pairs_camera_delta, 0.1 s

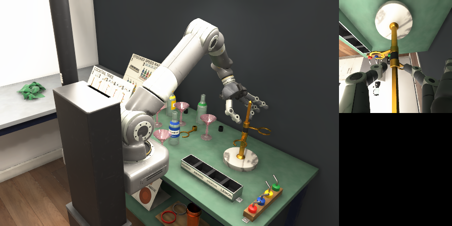R 347 23 1361, 35 93 -12, 86 -27 43, 42, tips 0 -34 175, 30 125 157, 0 32 178, -30 124 157. Base. Camera 879, 3 -88 -47

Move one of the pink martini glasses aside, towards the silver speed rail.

position x=-15 y=-30 z=+16 rotation rx=+0.5 ry=-0.2 rz=+0.5 grip=+1 thumb thumb_x=+0 thumb_y=+0 thumb_z=+0 index index_x=+0 index_y=+0 index_z=+0 middle middle_x=+0 middle_y=+0 middle_z=+0 ring ring_x=+0 ring_y=+0 ring_z=+0 | base forward=+0 left=+0 turn_left=+0.0
